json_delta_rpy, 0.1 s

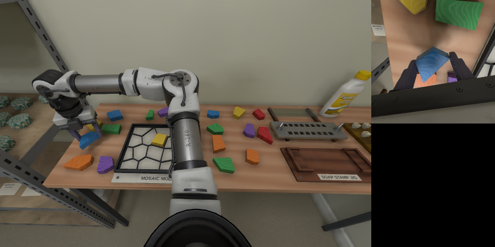R 540 453 67, 1 1 -100, 52 -86 -1, 63. Base. Camera 249 15 503, 69 13 -71, 19 -98 0

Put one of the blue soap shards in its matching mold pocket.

{"arm": {"position": {"x": 0.9, "y": -22.5, "z": 1.8}, "rotation": {"roll": 0.0, "pitch": 0.2, "yaw": 1.2}, "grip": 0.54}}
